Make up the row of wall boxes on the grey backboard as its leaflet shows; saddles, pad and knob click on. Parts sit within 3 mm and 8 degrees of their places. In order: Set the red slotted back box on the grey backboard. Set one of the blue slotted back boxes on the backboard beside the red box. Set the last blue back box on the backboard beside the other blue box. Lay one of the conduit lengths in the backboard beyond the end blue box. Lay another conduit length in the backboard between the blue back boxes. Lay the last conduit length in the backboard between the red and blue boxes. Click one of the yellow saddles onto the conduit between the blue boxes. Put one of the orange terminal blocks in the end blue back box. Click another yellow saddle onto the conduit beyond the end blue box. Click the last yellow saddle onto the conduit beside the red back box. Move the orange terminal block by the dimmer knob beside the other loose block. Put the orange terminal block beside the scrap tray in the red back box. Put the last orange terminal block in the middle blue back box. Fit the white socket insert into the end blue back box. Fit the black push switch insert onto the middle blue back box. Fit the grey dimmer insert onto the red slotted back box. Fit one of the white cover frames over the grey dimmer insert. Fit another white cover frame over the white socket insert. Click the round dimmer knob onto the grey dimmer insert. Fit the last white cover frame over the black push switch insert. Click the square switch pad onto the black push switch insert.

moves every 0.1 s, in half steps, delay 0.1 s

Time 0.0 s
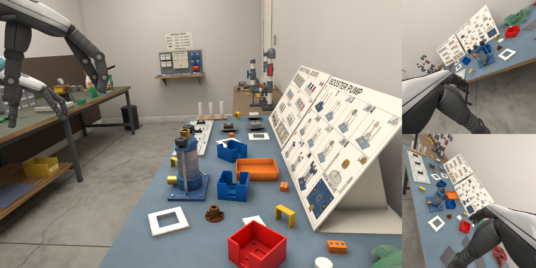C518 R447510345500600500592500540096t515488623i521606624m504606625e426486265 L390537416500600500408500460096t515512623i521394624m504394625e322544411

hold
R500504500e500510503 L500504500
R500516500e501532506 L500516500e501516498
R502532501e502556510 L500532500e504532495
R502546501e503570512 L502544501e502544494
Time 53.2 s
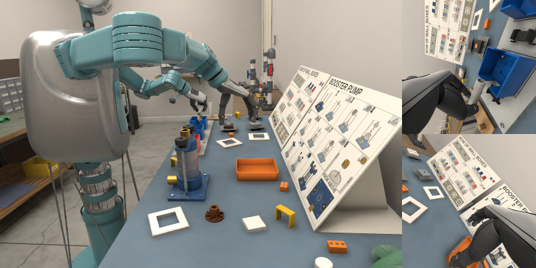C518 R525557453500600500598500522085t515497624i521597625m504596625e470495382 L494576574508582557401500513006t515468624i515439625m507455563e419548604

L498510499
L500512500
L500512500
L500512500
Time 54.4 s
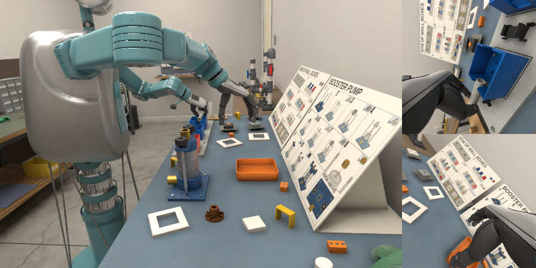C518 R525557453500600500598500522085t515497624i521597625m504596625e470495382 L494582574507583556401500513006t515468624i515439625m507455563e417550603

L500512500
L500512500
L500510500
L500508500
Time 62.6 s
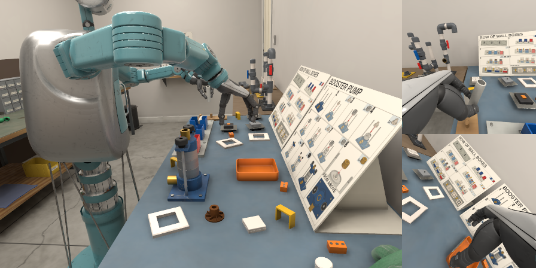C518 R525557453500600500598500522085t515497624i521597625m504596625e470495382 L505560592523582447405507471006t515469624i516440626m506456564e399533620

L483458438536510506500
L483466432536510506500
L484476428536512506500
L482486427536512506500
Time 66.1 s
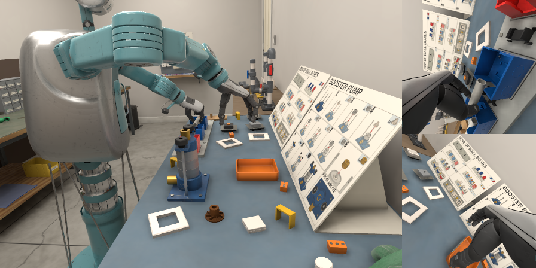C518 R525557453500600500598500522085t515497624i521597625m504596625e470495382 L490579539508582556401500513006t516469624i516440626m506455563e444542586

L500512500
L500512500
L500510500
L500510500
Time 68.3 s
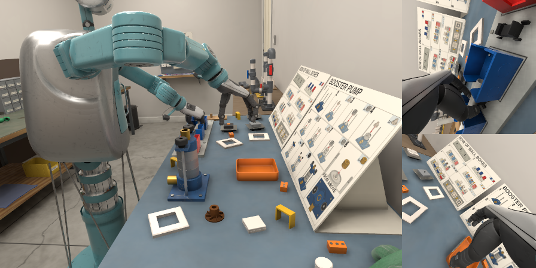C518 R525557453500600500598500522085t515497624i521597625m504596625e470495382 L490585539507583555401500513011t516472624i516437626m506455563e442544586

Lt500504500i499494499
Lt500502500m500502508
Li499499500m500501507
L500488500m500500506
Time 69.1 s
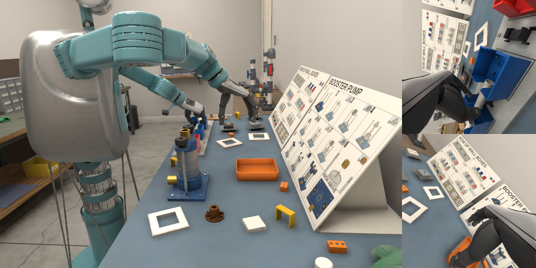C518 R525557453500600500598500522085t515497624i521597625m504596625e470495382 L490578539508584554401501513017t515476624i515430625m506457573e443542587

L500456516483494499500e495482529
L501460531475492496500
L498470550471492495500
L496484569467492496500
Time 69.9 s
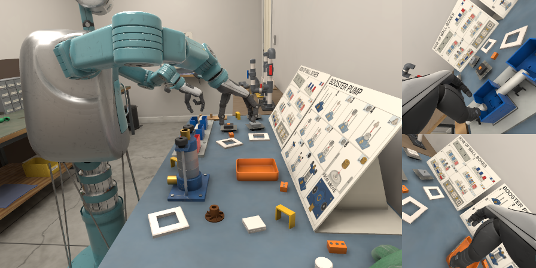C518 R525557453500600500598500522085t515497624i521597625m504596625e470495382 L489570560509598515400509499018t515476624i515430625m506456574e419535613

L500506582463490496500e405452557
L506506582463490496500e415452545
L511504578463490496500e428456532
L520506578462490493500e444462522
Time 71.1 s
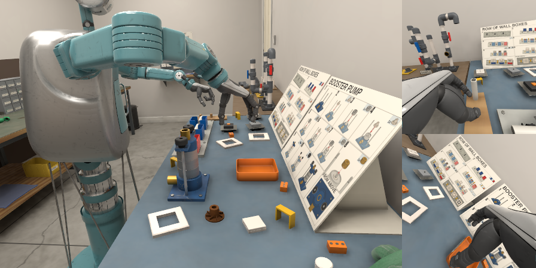C518 R525556453500600500598500522085t515497624i521597625m504596625e470495382 L506573603523580444405507470018t515476624i515430625m506456574e400524624

L545514546468490495500
L540520527473492496500
L532526505477492497500
L526524490481494498500
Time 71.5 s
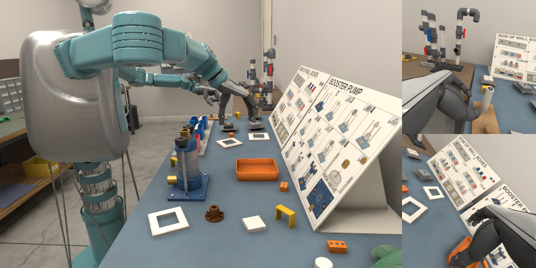C518 R525557453500600500598500522085t515497624i521597625m504596625e470495382 L516576610530563429407502462018t515476624i515430625m506456574e411535617

L517520485486496499500
L508514486491496498500
L504510488
L503508493
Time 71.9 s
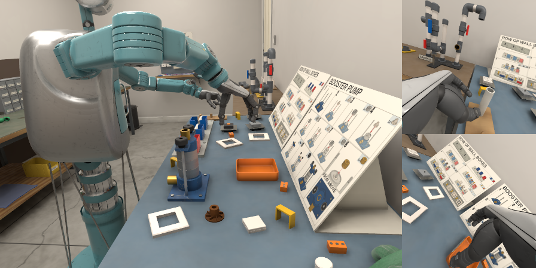C518 R525557453500600500598500522085t515497624i521597625m504596625e470495382 L519579607533558425408500460018t515476624i515430625m506456574e413538614

hold
hold
hold
L503508490
L506516479
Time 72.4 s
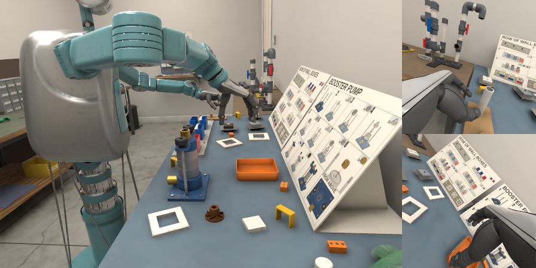C518 R525557453500600500598500522085t515497624i521597625m504596625e470495382 L519580606533558425408500460018t515476624i515430625m506456574e413539614

L508520473
L509518476498502499500
L509514479
L507512485500500500500t500497500i500503500
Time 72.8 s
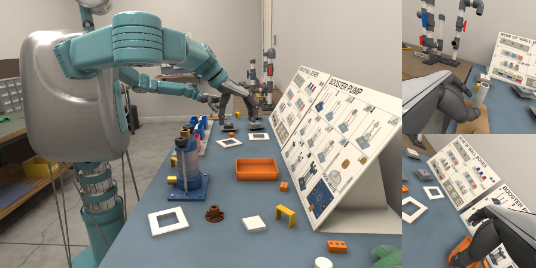C518 R525557453500600500598500522085t515497624i521597625m504596625e470495382 L521584602533557425408500460018t515476624i515430625m506456574e415541611

L506508489t500495500i500505500
L503506493
Lt500496500i500505500
Lt500496500i500505500
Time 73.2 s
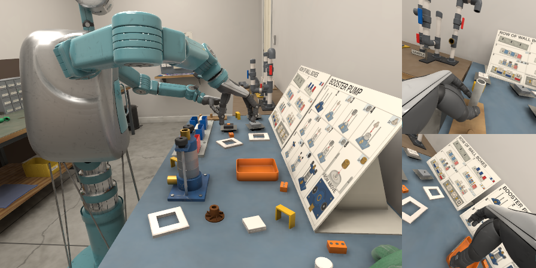C518 R525557453500600500598500522085t515497624i521597625m504596625e470495382 L522586599533557425408500460011t516472624i515434625m506456574e416542610

Lt499496500i500505500
Lt499496500i500505500
Lt500498499i500503499
Lt501492498i501509497m500500497
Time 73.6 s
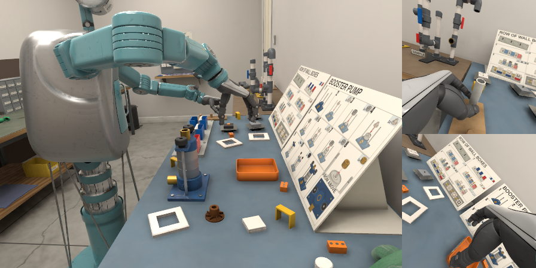C518 R525557453500600500598500522085t515497624i521597625m504596625e470495382 L522585599533557425408500460007t515470625i515438626m506456575e416542610

Lt501486496i502514495
L500488500t502485495i503514495m500500497
L500468500t502484495i503515495m500500497
L498448499504502501500m500500497e489464527
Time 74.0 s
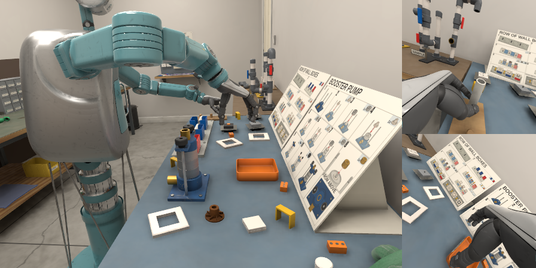C518 R525557453500600500598500522085t515497624i521597625m504596625e470495382 L522584599532557425408500460006t515468624i516439625m506456572e415541611

L499436494512504502500m500500497e488450534
L495426483522506502500m500500497
L489420463530508504500
L479418442535510505500m500500497
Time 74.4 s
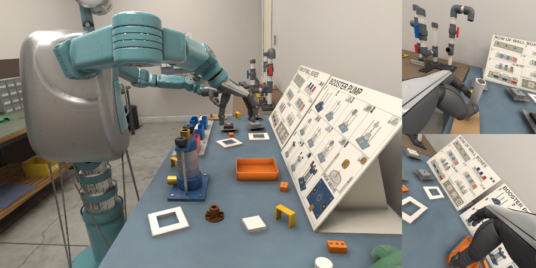C518 R525557453500600500598500522085t515497624i521597625m504596625e470495382 L521570597529566431407503464006t515468624i517439625m506456568e412529619

L474426427536510506500
L471436418536510506500m500500497
L469446411536510506500
L467458407536510506500
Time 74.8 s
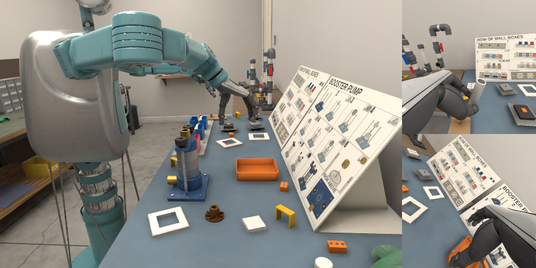C518 R525556453500600500598500522085t515497624i521597625m504596625e470495382 L516558584523581447405508471006t515468624i517439625m507456565e411520622

L468468402537510504500m500499498
L468480400539512506500
L466490398538512507500
L463496399536510506500
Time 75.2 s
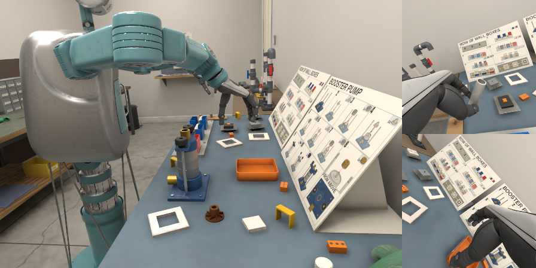C518 R525557453500600500598500522085t515497624i521597625m504596625e470495382 L508551562516595473402511482006t515468624i517439625m507455563e423519618

L462498397537510504500e587496446
L462500397539510506500
L463502399538510507500
L463508399538510507500t503485495i501515495
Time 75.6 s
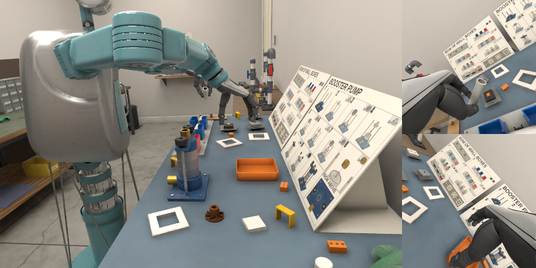C518 R525556453500600500598500522085t515497624i521597625m504596625e470495382 L501551544512599495401512491006t515468624i517439625m507455563e437518609

L463514399538510507500
L465522400539510506500e581478380
L465534403539510506500e570458374
L467546410536510506500e553472373
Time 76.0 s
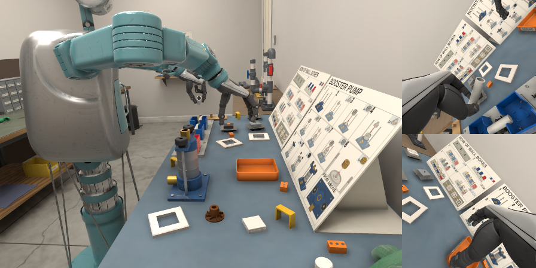C518 R525557453500600500598500522085t515497624i521597625m504596625e470495382 L493553524508597522400508501006t517468624i515439625m507455562e456516586

L468554415536510506500e535502374
L474560430533510506500
L482560452527508504500e502538417
L490554474520506503500e494544449
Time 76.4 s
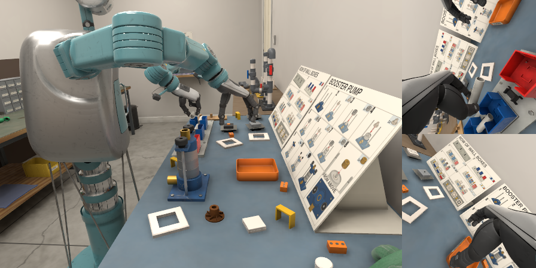C518 R525557453500600500598500522085t515497624i521597625m504596625e470495382 L486565507507587549401502510006t517468624i515439625m507455562e464517556

L496544489513506503500e491538472
L499530494509504502500e493526487
L500520497e494518495
L500512500e496514499
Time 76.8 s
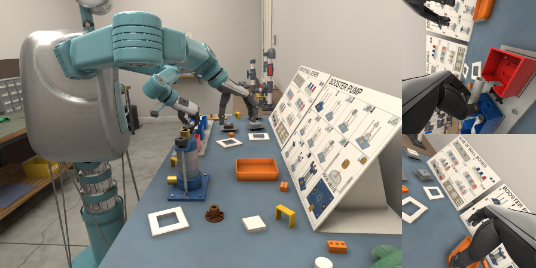C518 R525556453500600500598500522085t515497624i521597625m504596625e470495382 L485574504507582557401499513006t517468624i515439625m507455562e462523552

Lt500486496
L500502500
L500500500
hold
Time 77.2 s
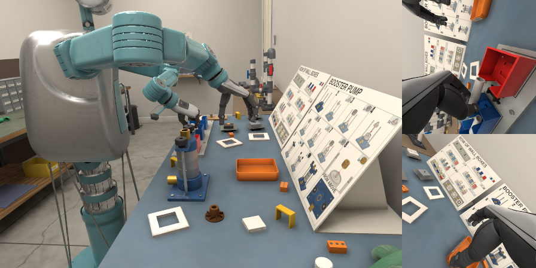C518 R525557453500600500598500522085t515497624i521597625m504596625e470495382 L485575504507582557401499513006t516468624i515439625m507455562e462524552

hold
L500502500
L499506502
L497510500
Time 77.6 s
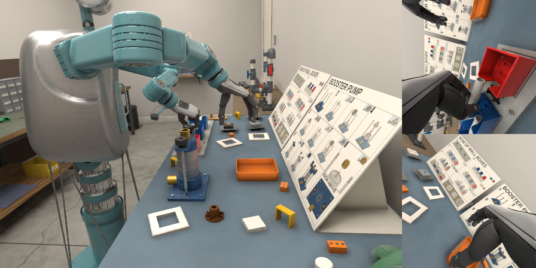C518 R525557453500600500598500522085t515497624i521597625m504596625e470495382 L485575504507582557401499513006t516468624i515439625m507455562e462524553

L497512500e496514499
L500512500501500498500e494518501
L500512500e494518501
L500512500e494516501
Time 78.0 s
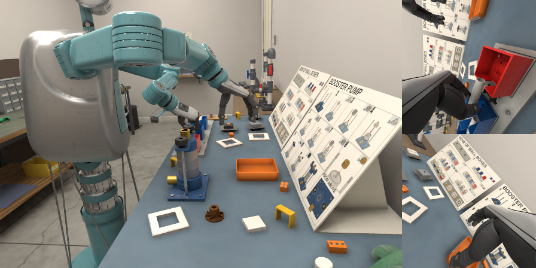C518 R525557453500600500598500522085t515497624i521597625m504596625e470495382 L485578505508582557401500513006t516468624i515439625m507455562e461527552

L500512500502502501500e493516502
L500512500e493516502
L500512500e493516502
L500512500e492518501
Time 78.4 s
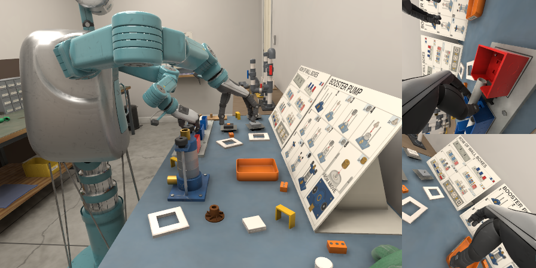C518 R525557453500600500598500522085t515497624i521597625m504596625e470495382 L485580505508581558401499514006t516468624i515439625m507455562e459531553

L500512500e492518501
L500512500501502498500e493518499
L500512500e493518499
L500512500e492518501
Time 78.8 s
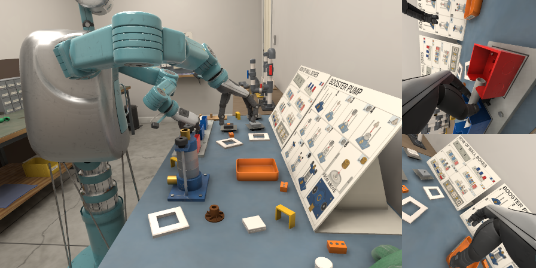C518 R525557453500600500598500522085t515497624i521597625m504596625e470495382 L485583505508581558401500514006t516468624i515439625m507455562e458535553

L500512500e490516500
L498512499e490516500
L500508500e490516500
L500506500e493514499
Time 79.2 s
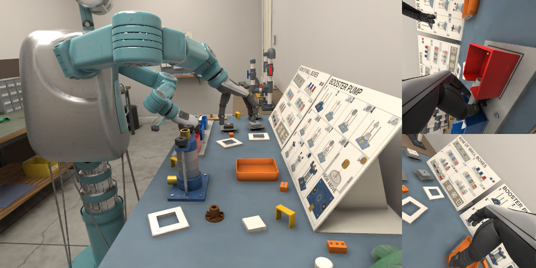C518 R525556453500600500598500522085t515497624i521597625m504596625e470495382 L485585504508581558401500514006t516468624i515439625m507455562e456538553

hold
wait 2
Lt500492498i501508498
L500498500t500501500i500501500
Li500499500
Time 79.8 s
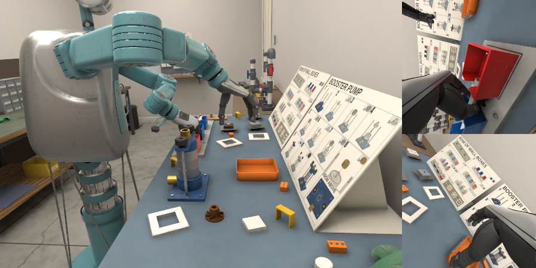C518 R525557453500600500598500522085t515497624i521597625m504596625e470495382 L485585504508581558401500514006t516468624i515438626m507455562e455539553

Lt500502500i500499500
Lt500502500i500498500
Lt500502500i500497500
Lt500504500i500495500m500501504
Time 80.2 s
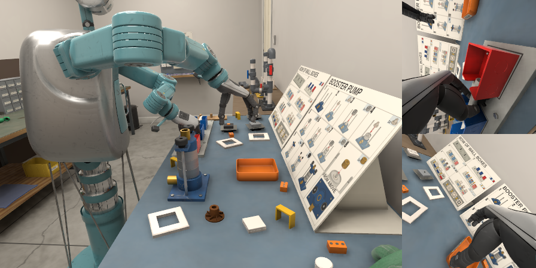C518 R525557453500600500598500522085t515497624i521597625m504596625e470495382 L485585504508581558401500515010t516471624i515436626m507455562e455539553

hold
Lm500501508
Lm500500505
Rm500499500 Lm500500504
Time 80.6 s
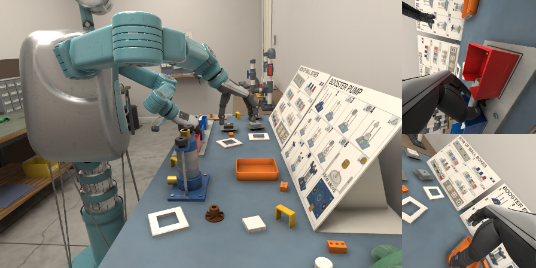C518 R525557453500600500598500522085t515497624i521597625m504596625e470495382 L485585504508581558401500514015t516474624i515432626m507456568e455539553

Rt499498500i498503500m500486498 Lm500500502
Rt500495500i496506500m500460482 Lm500500502
Rt500493499i495508499m501454463 Lm500500502
Rt500493499m502464453 Lm500500502
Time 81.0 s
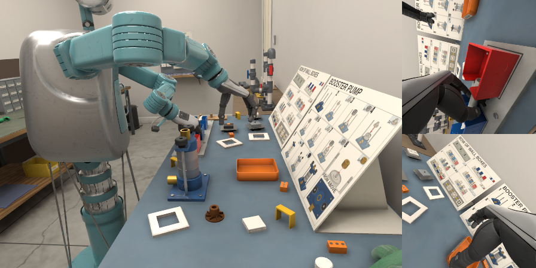C518 R525557453500600500598500522077t515493624i519602625m504569616e470495382 L485585504508581558401500514015t516475624i515431626m507456572e455539553

Ri498502499 Lm500500502
hold
Ri499502499
hold
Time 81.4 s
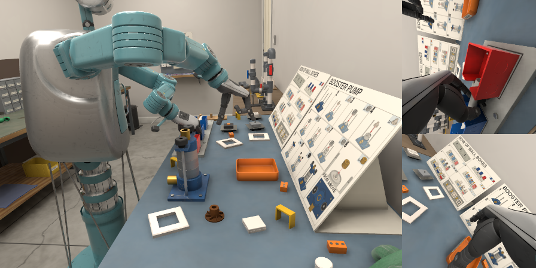C518 R525557453500600500598500522071t515487623i516603625m506544576e470495382 L485585504508581558401500514015t516475624i515431626m507456573e455539553

hold
R504502483500508500500t500508502i500494501 L500480500e521460496
R506506464500514500500t500513502i500489501 L499462502e534432496
R509508441500522500500t500514501i500490500 L500452500498498499500e531430499
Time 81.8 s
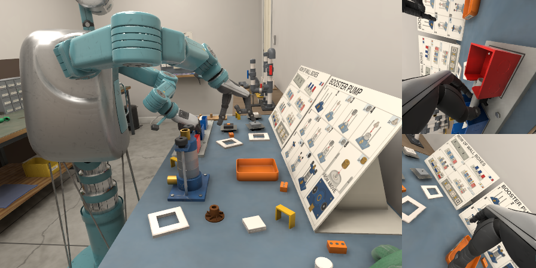C518 R525557450500600500599500517061t515493624i515596627m506544575e468495381 L485581505509581558401500515015t516475624i515431626m507456574e459532553

R512510428500528500500t500510501 L500450503494496501500e521444506
R515512417500534500500t500505499i500494499 L503444515486492502500e516452525
R516514410500536500500t500504498i500491499 L505442529477488500500e511456547
R515514407500536500500t500507499i500495500 L510446549473484499500e506452572
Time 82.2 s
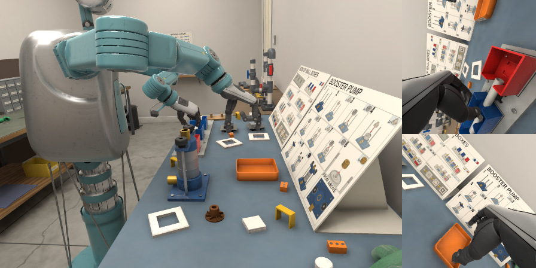C518 R528560433500600500600500494045t515504625i515586625m506544575e462497375 L485570507506586550400502509015t516475624i515431626m507456574e463521558

R517514406500536500500t500508500i500495500 L511452566470482499500e497442593
R517514406498536499500t500504500i500494500m500500499 L513458580470482499500e486436607
R517514406498538499500t500501500i500498500 L514462585469482501500e471452613
R515514407500538500500t500501500i500497500 L512464587469482501500e456476616
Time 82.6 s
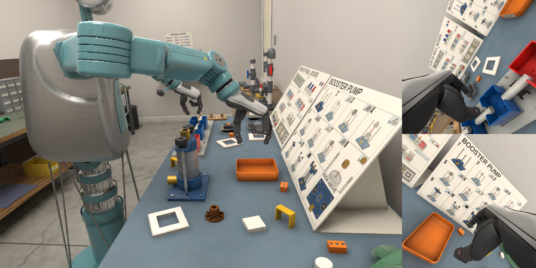C518 R531562416501600500596500471036t515511625i515580625m506544575e457499371 L487562520502594533400503498015t516475624i515431626m507456574e462512573

R517514409500536500500t500502500i500502500 L512464584467482499500e444490611
R517514409500536500500 L512466581470482499500e437492601
R517514406499538502500t500501500 L510470577473484499500
R517512406497538500500 L510474564477486500500
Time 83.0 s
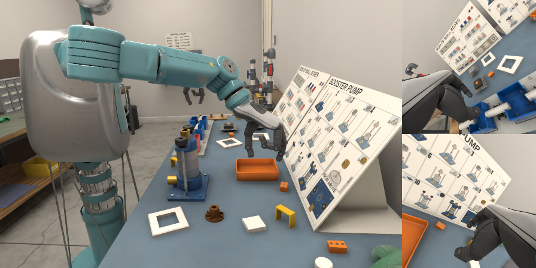C518 R535565393500600501583501444035t515512625i515581625m506544574e454500369 L490554538500600508401501483015t516475624i515431626m507456574e447508601

R517514409498536499500 L509478553484490500500
R515518417498532499500 L509478553492494501500
R512526430500530500500 L510474562
R509532451500526500500 L511468576
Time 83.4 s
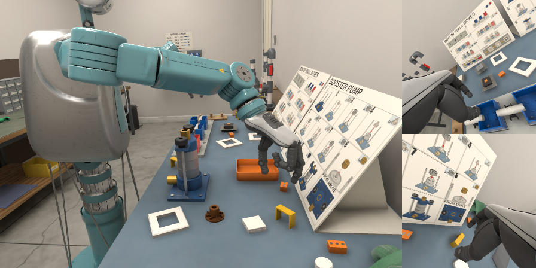C518 R538569377500600500568500427035t515512625i515581625m506544574e454501370 L492550548499600500402500478015t516475624i515431626m507456574e439507609

R505540468498522499500 L514464588
R504538485498516499500 L514460594e435476543
R502530494498510499500 L513462592e437476537
R500520500 L512464581
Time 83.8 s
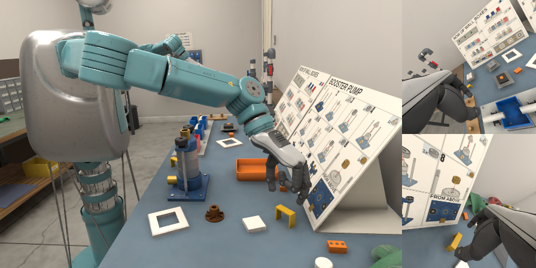C518 R539576372500600500557500418035t515512625i515581625m506544574e458503372 L494542567500600500402500478015t516475624i515431626m507456574e427503618

R498514499500502500500 L511472566
R500508500 L508480545
L505488529
L503494515
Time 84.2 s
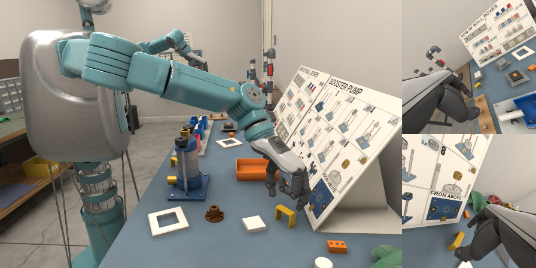C518 R539579371500600500556500417035t515512625i515581625m506544574e459504373 L496537580499600500402499478015t516475624i515431626m507456574e418500622

L501498506
hold
hold
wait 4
R500514500
